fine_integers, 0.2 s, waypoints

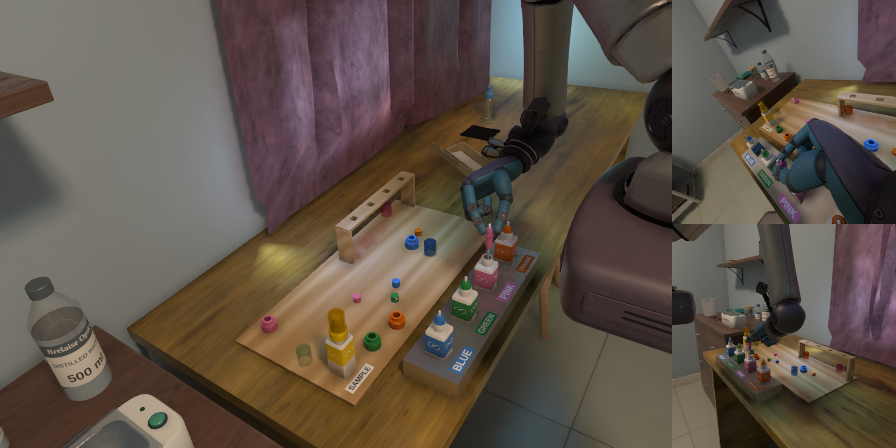R 308 -76 155, -42 73 -55, 88 47 -5, 1, tips 15 34 124, 16 56 126, 7 44 68, -10 42 60, -21 40 54. Base. Camera 61 619 635, 53 -65 -54, -81 -58 -9
30769,-7574,15474,-11605,-18765,-5663,102,1528,3423,12439,1608,5636,12598,670,4414,6774,-966,4180,5981,-2115,4011,5436,0,0,0

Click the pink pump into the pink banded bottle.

30783,-7561,12122,-11628,-18788,-5662,0,1572,3879,12313,1687,5124,12440,670,4413,6784,-972,4184,5975,-2079,4009,5400,-2,-1,0
